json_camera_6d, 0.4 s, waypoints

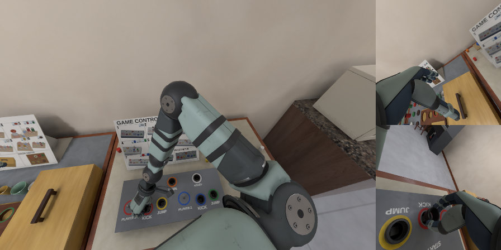R -179 349 527, -1 66 76, -64 58 -50, 29, tips 12 18 104, 20 60 105, 5 60 106, -8 36 47. L -477 140 305, -1 65 76, 50 66 -56, 81, tips 13 10 103, 18 -89 104, 3 -89 105, -11 -90 102. Base. Head -30 49. Camera 1519, 0 -65 -76
{"right": {"position": [-0.179, 0.349, 0.527], "rotation": [0.766, 0.488, -0.419, -0.643, 0.576, -0.504], "gripper": 0.029, "thumb": [0.012, 0.018, 0.104], "index": [0.020, 0.060, 0.105], "middle": [0.005, 0.060, 0.106], "ring": [-0.008, 0.036, 0.047]}, "left": {"position": [-0.477, 0.140, 0.305], "rotation": [0.866, -0.373, 0.332, 0.499, 0.662, -0.559], "gripper": 0.081, "thumb": [0.013, 0.010, 0.103], "index": [0.018, -0.089, 0.104], "middle": [0.003, -0.089, 0.105], "ring": [-0.011, -0.090, 0.102]}, "base": [0.000, 0.000, 0.000], "head": [-0.516, 0.858]}

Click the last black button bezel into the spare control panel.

{"right": {"position": [-0.178, 0.353, 0.532], "rotation": [0.765, 0.489, -0.419, -0.644, 0.576, -0.504], "gripper": 0.014, "thumb": [0.013, 0.032, 0.101], "index": [0.019, 0.053, 0.104], "middle": [0.005, 0.053, 0.103], "ring": [-0.008, 0.036, 0.047]}, "left": {"position": [-0.477, 0.140, 0.305], "rotation": [0.867, -0.372, 0.332, 0.499, 0.662, -0.559], "gripper": 0.081, "thumb": [0.013, 0.010, 0.103], "index": [0.018, -0.089, 0.104], "middle": [0.003, -0.089, 0.105], "ring": [-0.011, -0.090, 0.102]}, "base": [0.000, 0.000, 0.000], "head": [-0.516, 0.858]}
